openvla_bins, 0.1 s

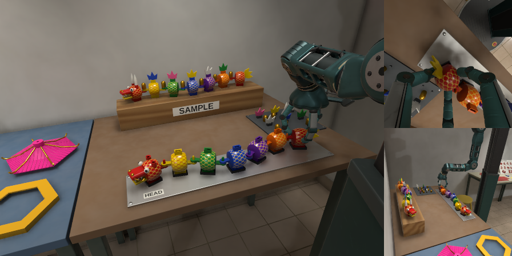R 333 16 674, 5 88 48, -89 26 -38, 46, tips 0 -31 152, 25 15 152, -29 17 152. Base. Camera 1187, -5 -88 -47

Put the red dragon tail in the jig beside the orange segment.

128 128 128 128 128 128 83 128 127 128 129 129 128 128 128 128 128 128 128
